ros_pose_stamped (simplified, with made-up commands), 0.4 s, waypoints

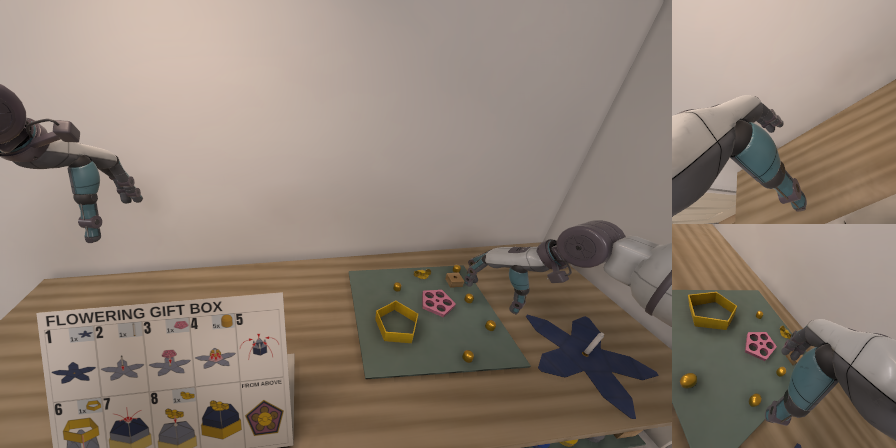R 661 -473 929, -1 0 -100, 89 46 -1, 97, tips 21 0 153, 33 117 155, 9 117 154. L 713 370 1197, 0 0 -100, -100 0 0, 119, tips 22 14 152, 30 -130 154, 6 -130 154. Base. Head -6 33. Camera 195 -10 1480, 83 -9 -55, -11 -99 0
right_pose: {position: {x: 0.6609, y: -0.4729, z: 0.9289}, orientation: {x: -0.518, y: -0.855, z: 0.002, w: 0.005}}
right_gripper: {position: 0.0969}
right_thumb: {thumb_x: 0.0213, thumb_y: -0.0005, thumb_z: 0.1531}
right_index: {index_x: 0.0333, index_y: 0.1168, index_z: 0.1547}
right_middle: {middle_x: 0.0090, middle_y: 0.1167, middle_z: 0.1544}
left_pose: {position: {x: 0.7134, y: 0.3698, z: 1.1970}, orientation: {x: 0.707, y: -0.707, z: -0.001, w: 0.000}}
left_gripper: {position: 0.1190}
left_thumb: {thumb_x: 0.0215, thumb_y: 0.0137, thumb_z: 0.1519}
left_index: {index_x: 0.0299, index_y: -0.1297, index_z: 0.1536}
left_middle: {middle_x: 0.0058, middle_y: -0.1301, middle_z: 0.1545}
base: {forward: 0.0000, left: 0.0000, turn_left: 0.000}
head: {pan: -0.111, tilt: 0.582}

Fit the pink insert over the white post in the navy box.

right_pose: {position: {x: 0.7222, y: -0.3738, z: 0.8989}, orientation: {x: -0.473, y: -0.881, z: 0.004, w: 0.002}}
right_gripper: {position: 0.0967}
right_thumb: {thumb_x: 0.0212, thumb_y: -0.0005, thumb_z: 0.1530}
right_index: {index_x: 0.0334, index_y: 0.1162, index_z: 0.1549}
right_middle: {middle_x: 0.0091, middle_y: 0.1168, middle_z: 0.1544}
left_pose: {position: {x: 0.7138, y: 0.3700, z: 1.1968}, orientation: {x: 0.707, y: -0.707, z: 0.000, w: 0.001}}
base: {forward: 0.0002, left: 0.0001, turn_left: 0.000}
